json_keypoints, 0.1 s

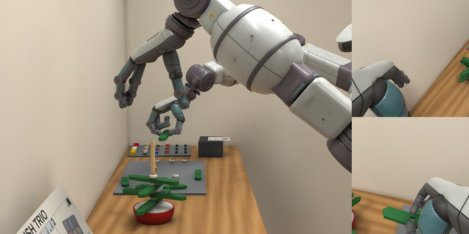R 823 45 206, -9 36 -93, 97 22 0, 10, tips 24 36 133, 26 76 136, 9 56 78. L 575 644 422, 0 0 -100, -100 0 0, 119, tips 21 14 152, 30 -130 154, 6 -130 154. Base. Camera 59 1730 585, 39 -91 -17, -92 -39 -1
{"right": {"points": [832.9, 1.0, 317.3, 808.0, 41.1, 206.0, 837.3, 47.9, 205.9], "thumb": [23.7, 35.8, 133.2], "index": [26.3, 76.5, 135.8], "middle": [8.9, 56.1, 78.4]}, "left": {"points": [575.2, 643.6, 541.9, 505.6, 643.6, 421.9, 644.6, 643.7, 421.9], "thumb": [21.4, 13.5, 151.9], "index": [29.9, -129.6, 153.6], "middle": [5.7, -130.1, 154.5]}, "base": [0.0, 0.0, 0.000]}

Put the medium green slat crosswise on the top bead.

{"right": {"points": [819.7, 44.5, 345.4, 801.1, 86.2, 234.0, 820.8, 90.0, 234.0], "thumb": [24.3, 42.1, 130.6], "index": [27.4, 69.5, 132.5], "middle": [8.9, 56.1, 78.3]}, "left": {"points": [574.7, 643.4, 542.2, 505.3, 643.4, 422.2, 644.3, 643.5, 422.3]}, "base": [-0.1, -0.1, 0.000]}
